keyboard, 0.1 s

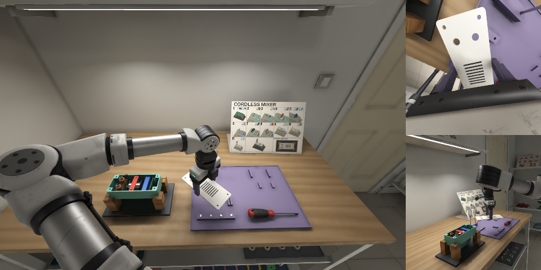R 10 503 356, 0 100 0, 69 0 73, 79. Base. Camera 637, 0 60 80, 100 0 0

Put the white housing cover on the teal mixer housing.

> a26 r6 s3 q5 x10
